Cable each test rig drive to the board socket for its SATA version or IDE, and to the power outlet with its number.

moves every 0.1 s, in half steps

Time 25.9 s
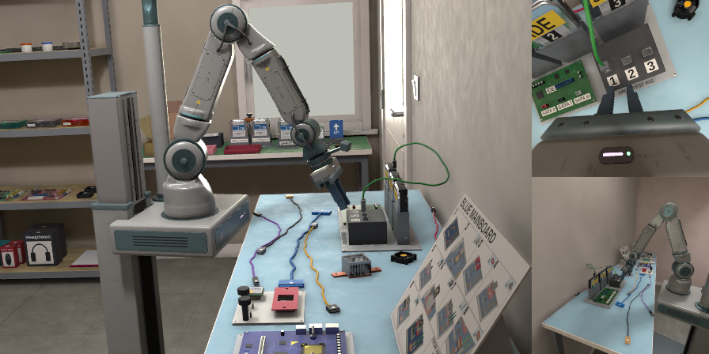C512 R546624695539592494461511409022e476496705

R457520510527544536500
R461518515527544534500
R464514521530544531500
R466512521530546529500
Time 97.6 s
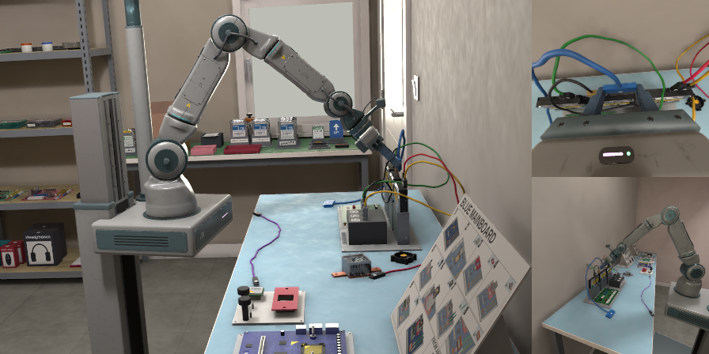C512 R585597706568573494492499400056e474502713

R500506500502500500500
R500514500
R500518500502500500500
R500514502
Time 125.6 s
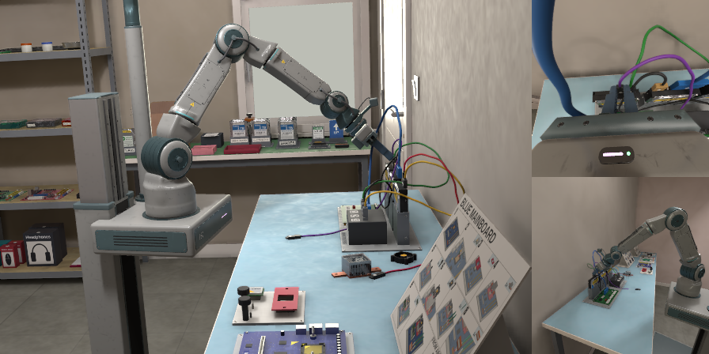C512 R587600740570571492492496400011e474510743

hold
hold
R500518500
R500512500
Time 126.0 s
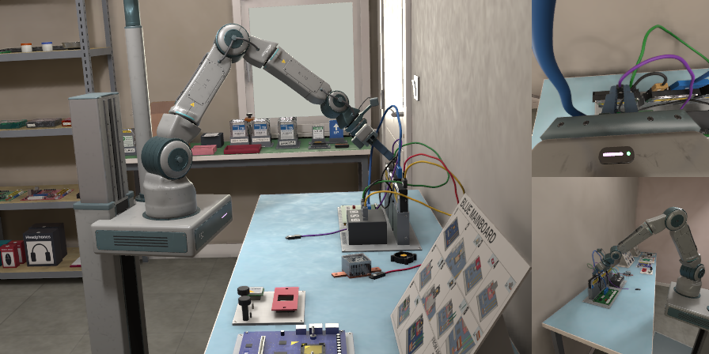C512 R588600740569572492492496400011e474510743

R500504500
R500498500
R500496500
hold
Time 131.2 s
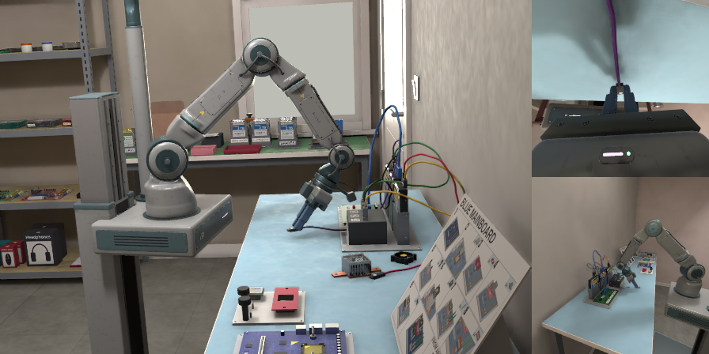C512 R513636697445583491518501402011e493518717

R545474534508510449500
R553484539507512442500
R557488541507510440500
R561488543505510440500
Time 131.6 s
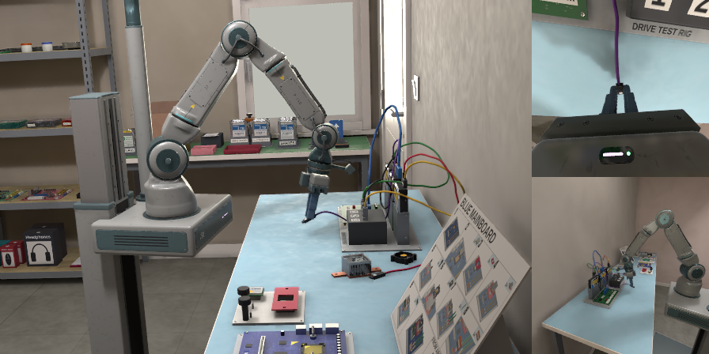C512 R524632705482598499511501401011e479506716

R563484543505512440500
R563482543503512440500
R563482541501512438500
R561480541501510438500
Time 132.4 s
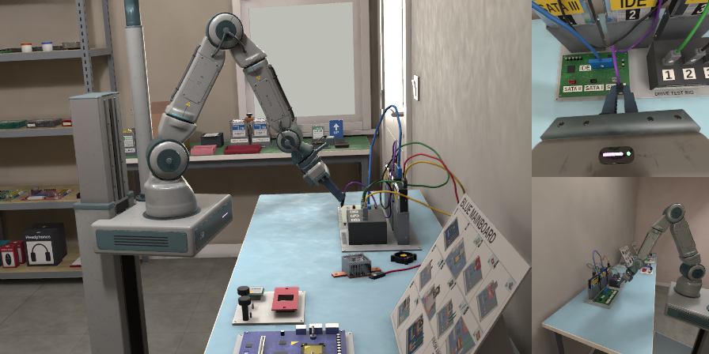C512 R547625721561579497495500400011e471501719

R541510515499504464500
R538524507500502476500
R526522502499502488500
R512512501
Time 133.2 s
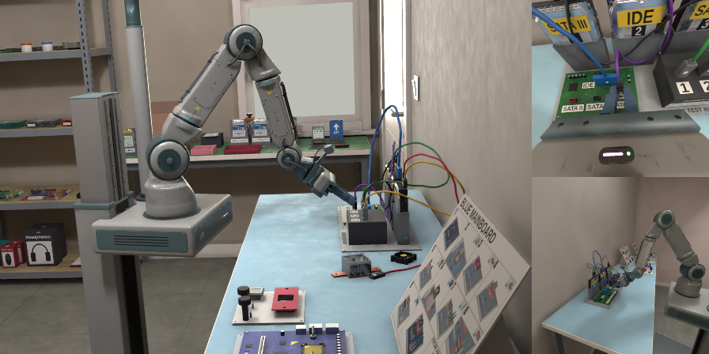C512 R556628724578562494492500400011e482509722

hold
hold
R500506500
R500514500
R500516500
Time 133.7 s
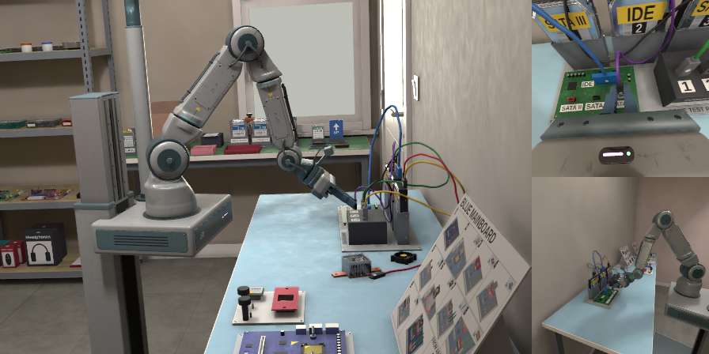C512 R557630724578562494492500400011e484510722

R498514500
R498510500
R500508500
R500510500
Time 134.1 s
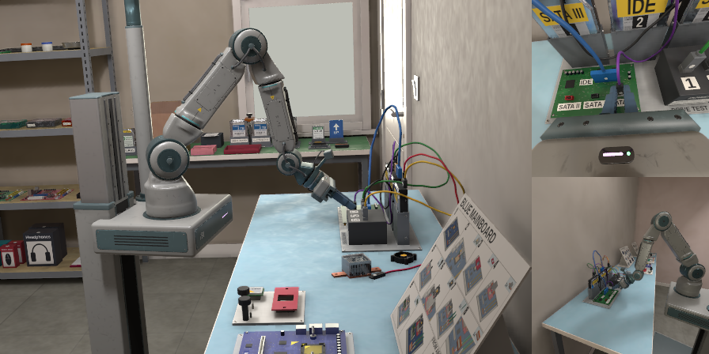C512 R556632724578562494492500400011e486511723

R500512500500500502500
R500516500
R498520500
R498526500
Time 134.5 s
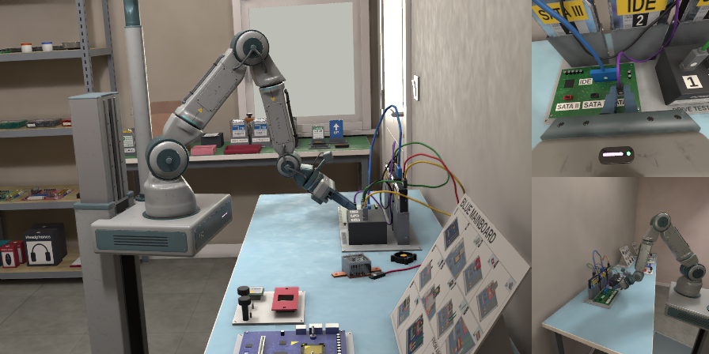C512 R556633724579561494492500400011e487513723

R498530500
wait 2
R498524500
hold
R498522500
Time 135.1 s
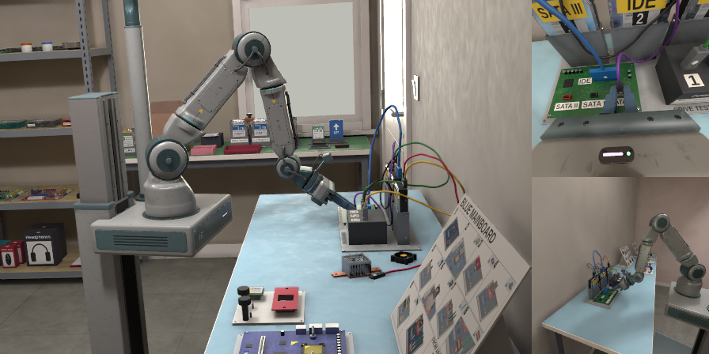C512 R556634724580560494492500400011e488514723

R498516500
R500510500
R500502500
R500496500
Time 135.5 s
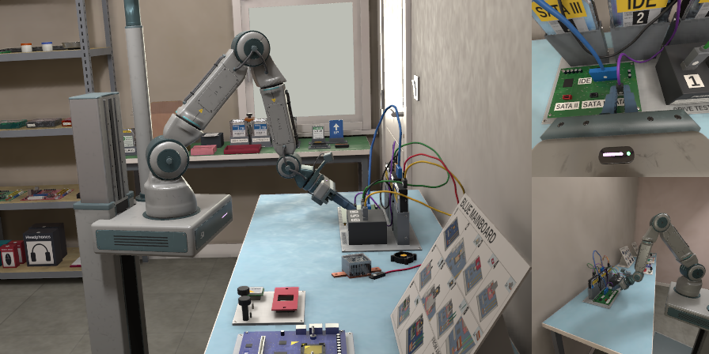C512 R557634724578562494492500400011e487513723

hold
hold
hold
R500500500500500500500
hold
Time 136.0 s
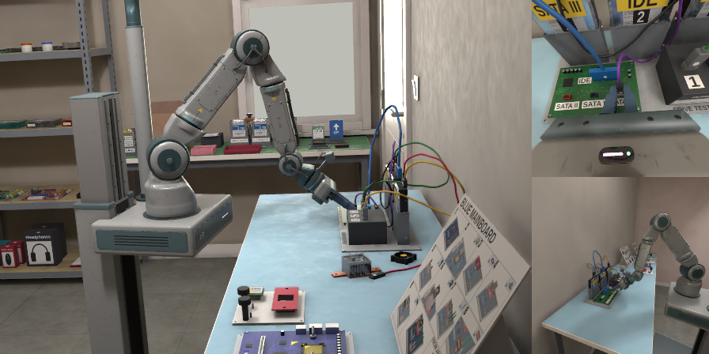C512 R557634724577563494492500400011e487512723

hold
hold
R500500500500500500510
R500500500500500500507
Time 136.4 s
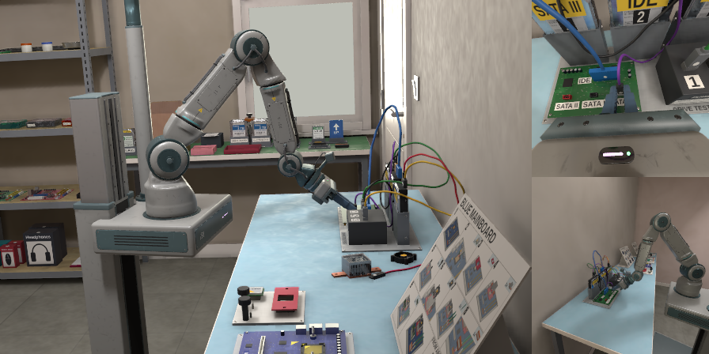C512 R557634724577563494492500400019e487512723

hold
hold
R498498500
R482490497
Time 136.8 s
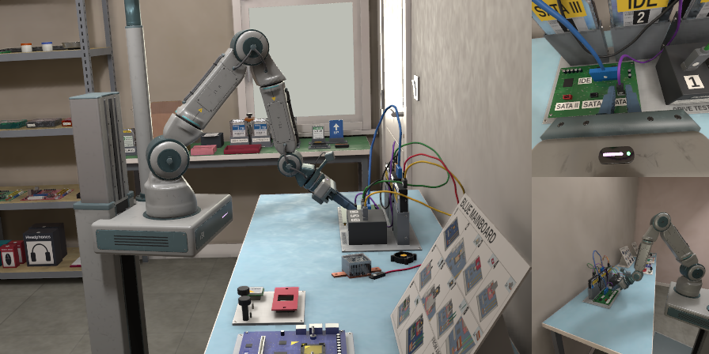C512 R556634724577563494492500400018e487512723

R462478493500500502500
R450470472501498514500
R448470446500496528500
R455476414499494540500
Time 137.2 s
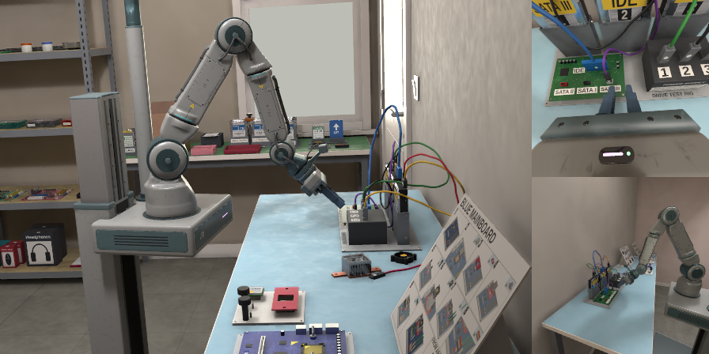C512 R546628716568573495494499400018e476504717

R463482393496492548500
R472486379494490550500
R476488376494488548500
R482490374494486548500
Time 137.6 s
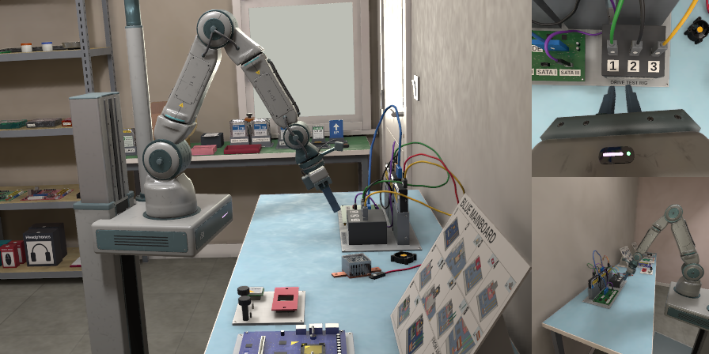C512 R540625690538592496504494400018e467499701

R486492372494482546500
R494494375494480544500e529526444
R498496377494478544510
R506500378492476546500
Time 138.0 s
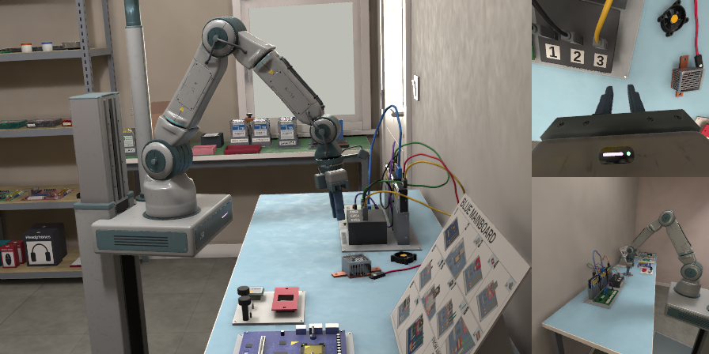C512 R540623663507600495522494403028e472504688

R512504377490476545500
R522508379488476547500
R532508382486476547500
R541510389484478547500
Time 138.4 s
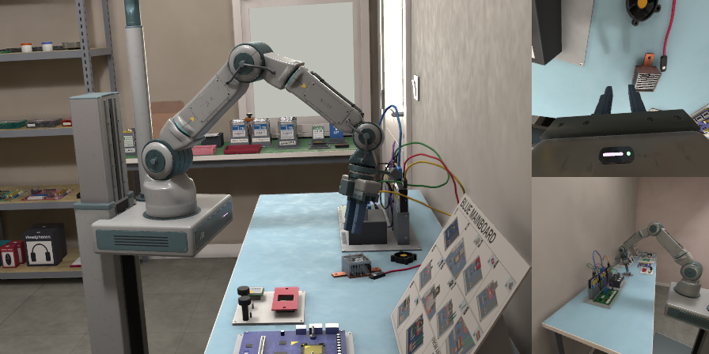C512 R546625637474596485541497409028e489520678

R547512397482480545500
R547516414483482541500
R546520426483484537500
R537526445484488527500
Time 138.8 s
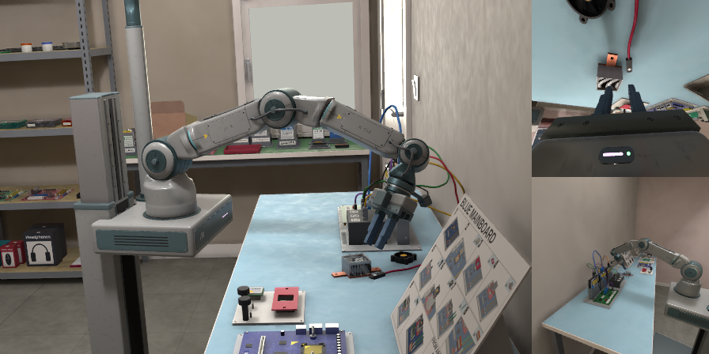C512 R555628619451582470552501415028e507550673

R525536468489492515500
R513530485493496507500
R504518494
R502506498
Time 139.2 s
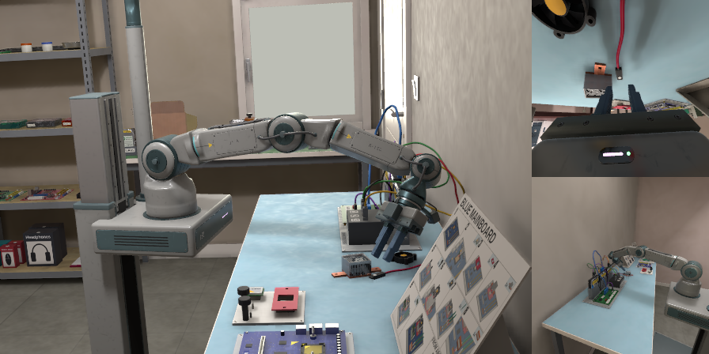C512 R558634616447578466554500416028e511566672

hold
hold
hold
R502516502500498500492
R502530504
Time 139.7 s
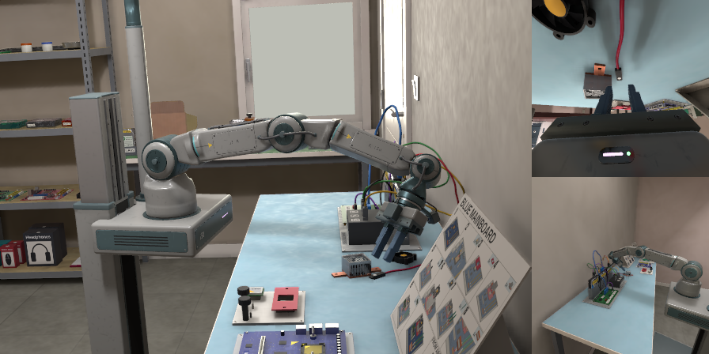C512 R558635616448578465555500416020e512566672

R502536504
R502532502
R500526500
R500518500
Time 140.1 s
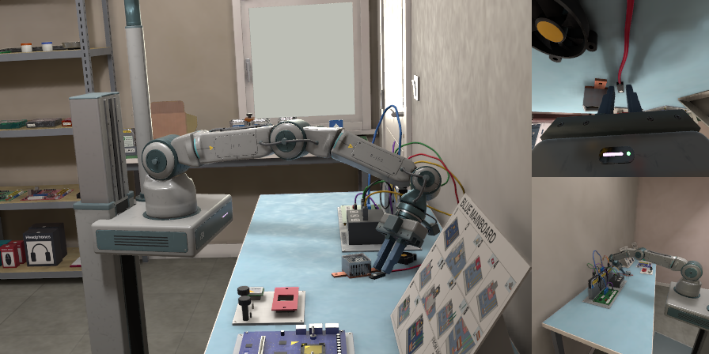C512 R558642616447578465555500417020e512570672

R500508500
hold
hold
R500500500500500500480
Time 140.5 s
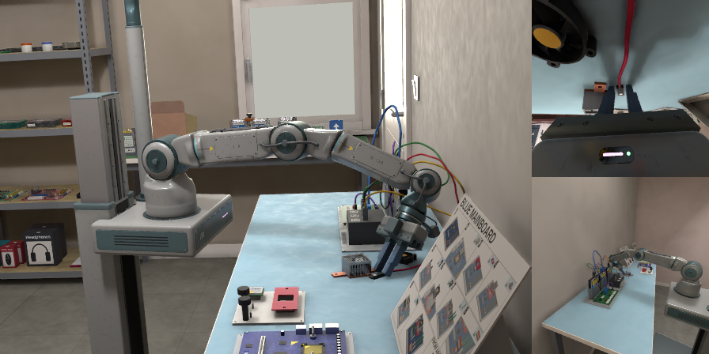C512 R558643616448578465555500417020e512571672

hold
hold
hold
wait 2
R498476500
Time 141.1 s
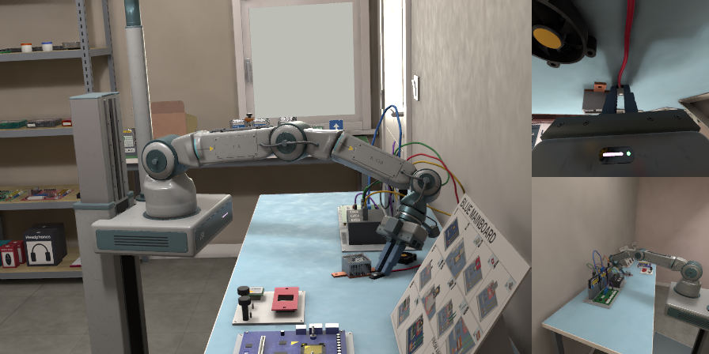C512 R558643616447578465555500417011e512571672

R496450498502500496500
R494422496505500490500
R491406493507502487500
R488390495510502481500
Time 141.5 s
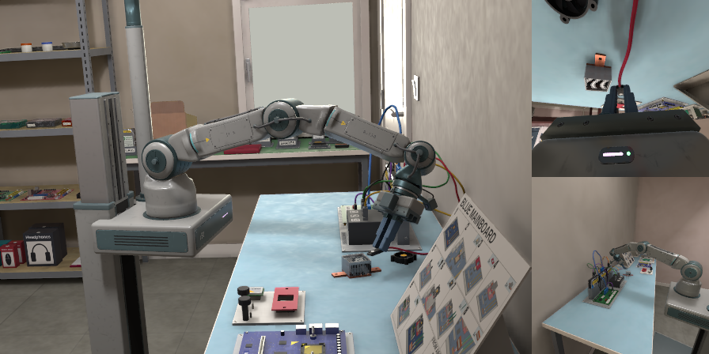C512 R557625615454583469555499416011e509556671

R486382499510502477500
R483376507512502473500
R483378515515502469500
R482380529515504467500
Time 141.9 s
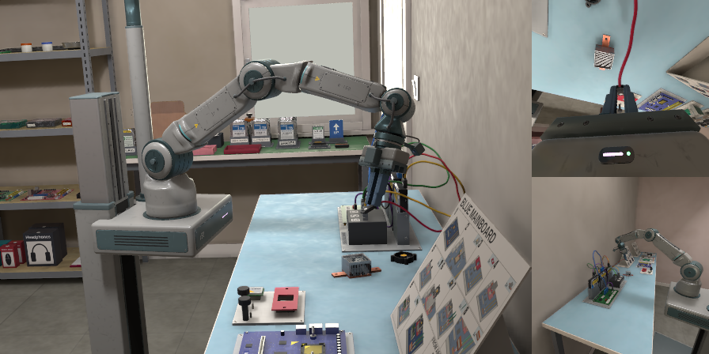C512 R553599617472593477553495415011e495531671

R480384545515504465500
R481392565515506465500
R479402581517506465500
R480418597517506463500
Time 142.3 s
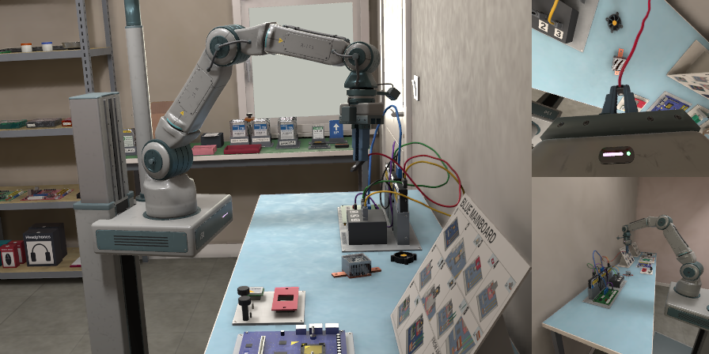C512 R549576632498599489548492412011e476509678

R481430607517508463500
R482442617517508465500
R484454621515508467500
R484466625515506467500
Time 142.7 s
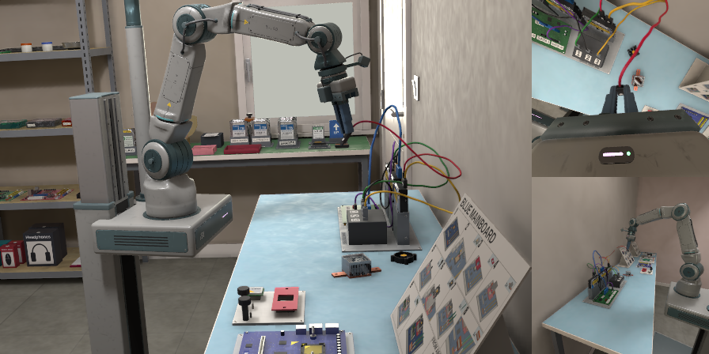C512 R545565658523597500540490409011e454495691

R483474629515506467500
R485484629515506469500
R487490629514506471500
R487498629514506471500
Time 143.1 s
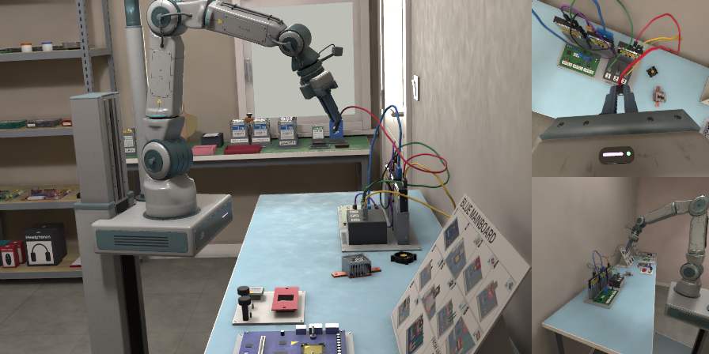C512 R542562686545589508533491406011e435489705

R487506629512506471500
R487516627512506471500
R490524626512506471500
R492534624512506473500
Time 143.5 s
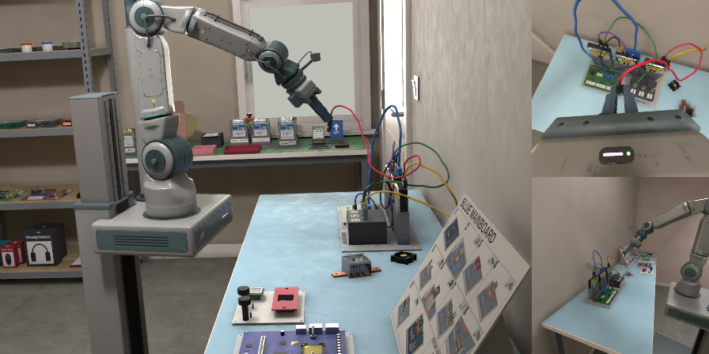C512 R539566714564576512526494404011e421489714

R494542620510506475500
R499550614510506477500
R499556606510506479500
R504568601508508481500
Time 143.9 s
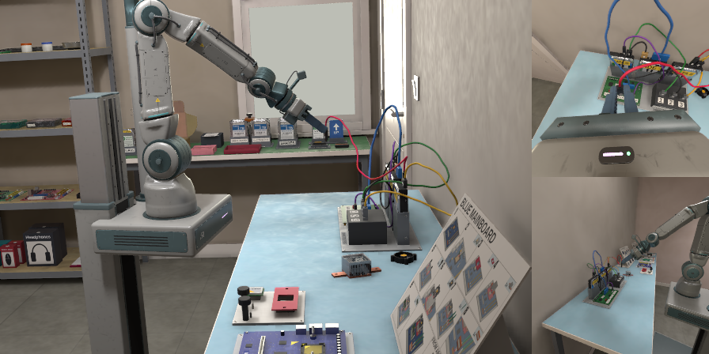C512 R538578737576563513520496402011e422489714

R512578595505510482500
R523590584505512488500
R533602565504514494500e661532517
R545608540502518500500e662550527
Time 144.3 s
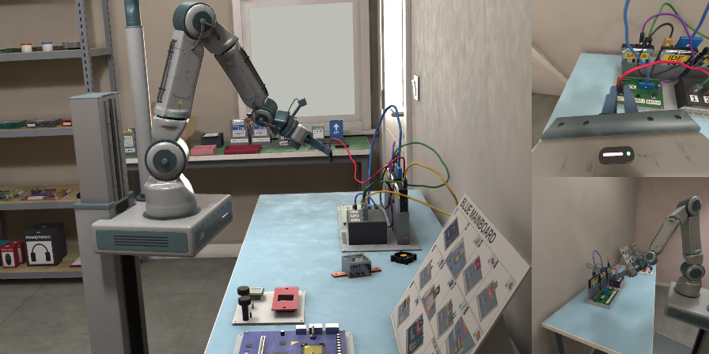C512 R543599754581558507510498401011e451492714

R553610518502522504500
R556602499501522506500
R555590489501518508500
R545570490501512506500
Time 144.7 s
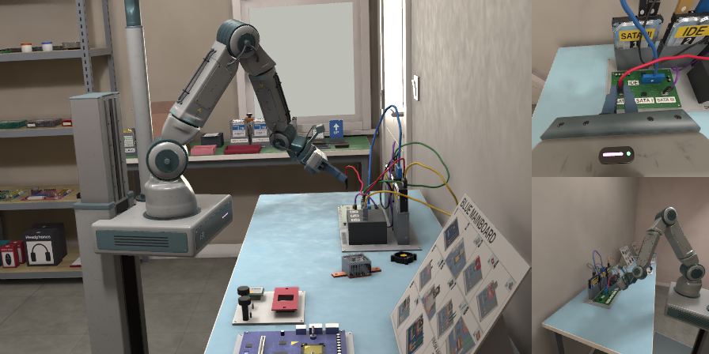C512 R555620754578562496495499400011e479506720

R535554491502508504500
R521532494
R510514497
R502504498
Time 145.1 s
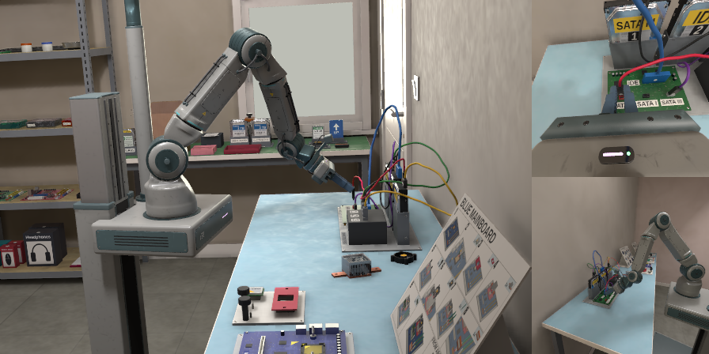C512 R559626753577563494493500400011e487513721

hold
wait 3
R500506500
R500514500
R500518498
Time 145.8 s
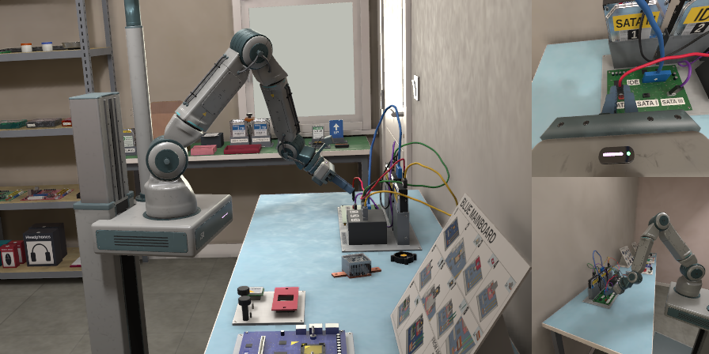C512 R559627753577563494492500400011e488514721

R498516498
R498512500
R500510500
R500510500
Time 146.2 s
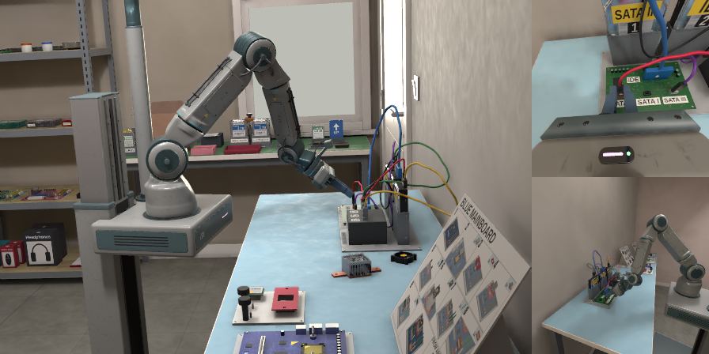C512 R559630753577563494493500400011e490516721

R500510500
R500516500
R500520500500500502500
R500524500
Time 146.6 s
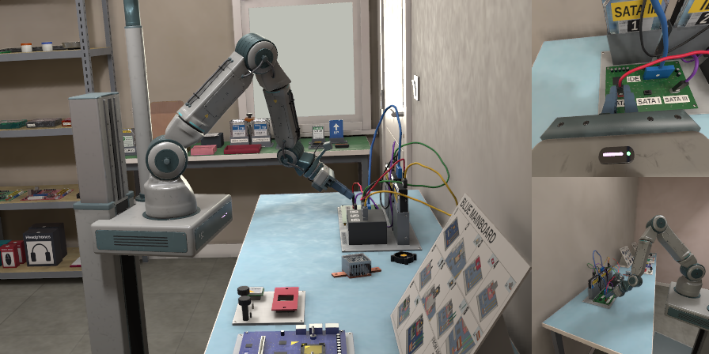C512 R558631753578562494492500400011e492517722

R500528500
R500528500
hold
hold
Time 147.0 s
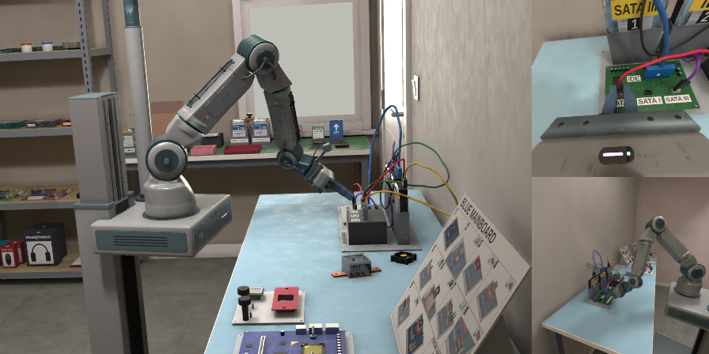C512 R559632753579561494492500400011e493518722

R498516498
R500510498
R500502498
R500496498
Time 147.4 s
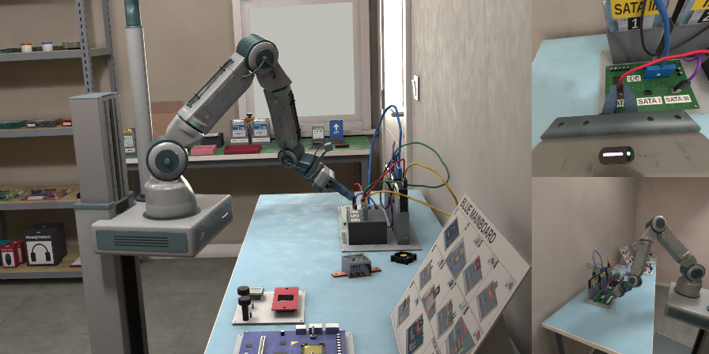C512 R559632753578563494493500400011e492517722

hold
R498496500
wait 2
R500500500
hold
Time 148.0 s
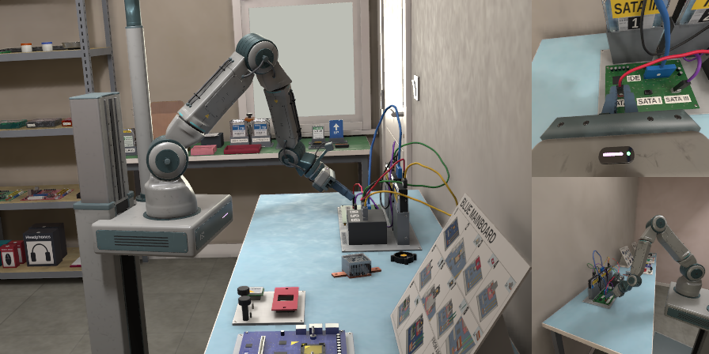C512 R559632753577563494493500400011e492517722

hold
hold
R500500500500500500510
R500500500500500500507
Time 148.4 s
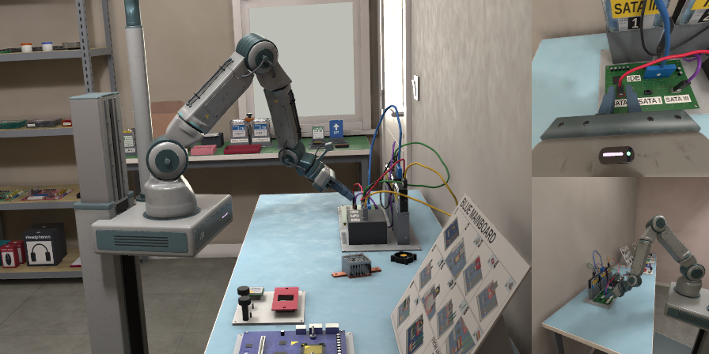C512 R559632753577563494492500400020e492517722

hold
hold
R492494499
R476484500
R462472503
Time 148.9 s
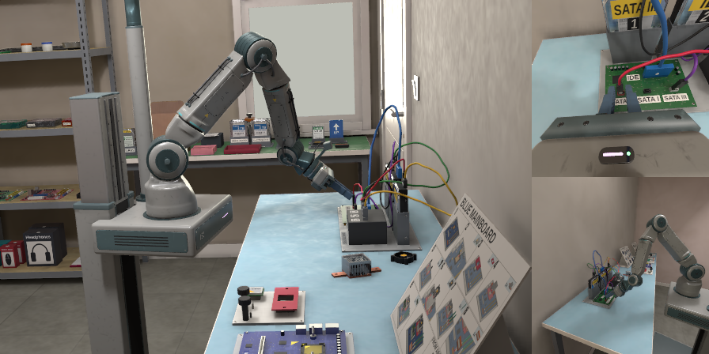C512 R557630753577563494492500400018e490515722

R448462504
R441454505500500500540
R437444507500500500540
R437442505500500500540
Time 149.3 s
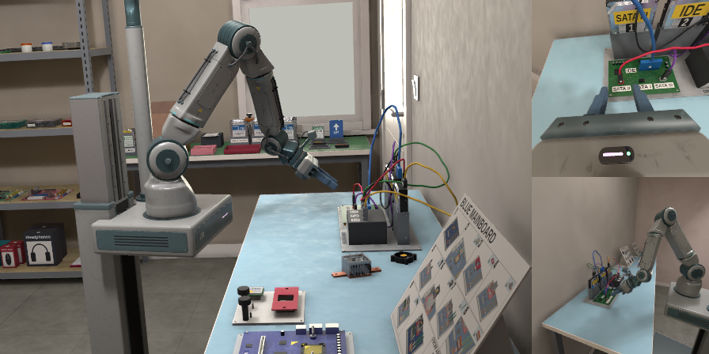C512 R545621754577563494493500400058e478506722

R444448503500500500540
R455456504500500500540
R466468503500502502540
R478478502500502502540
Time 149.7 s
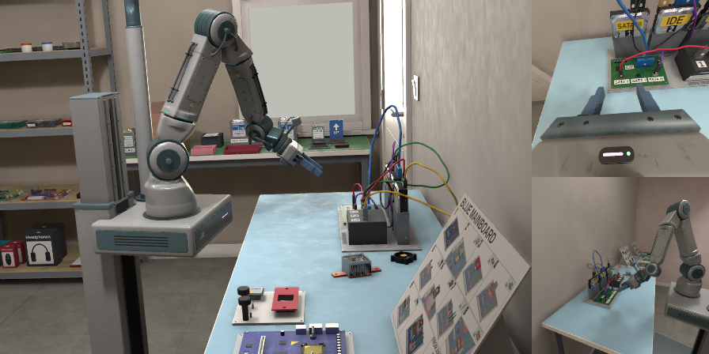C512 R534611755577563494492500400066e463498721

R490490501498500500540
R498498500500500500514
R500500500500500500500
hold
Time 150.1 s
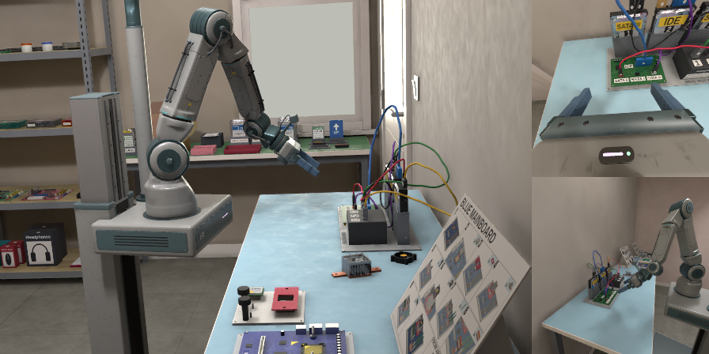C512 R533610755577563494492500400110e461497721

R500500500
hold
hold
hold
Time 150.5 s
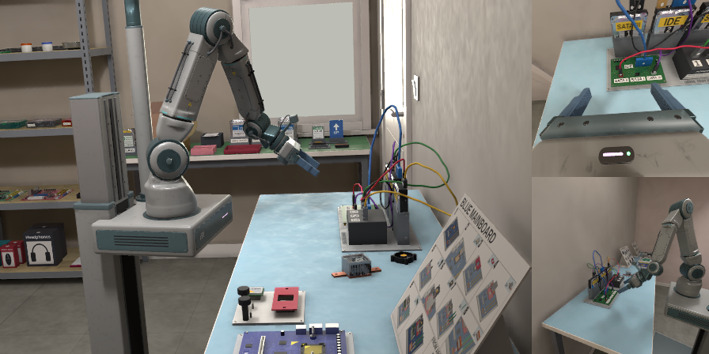C512 R533610755577563494492499400110e461497721

hold
hold
hold
hold
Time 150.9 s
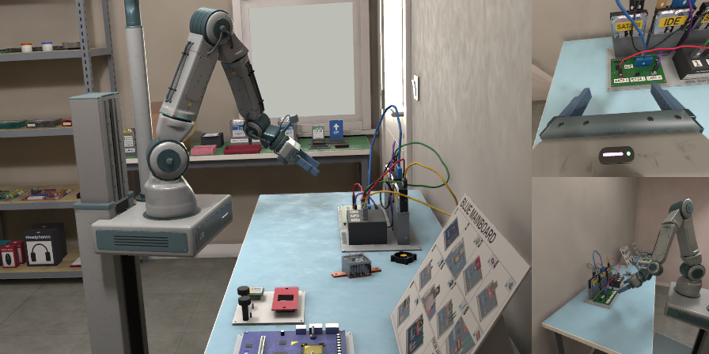C512 R533610755577563494492499400110e461497721

done
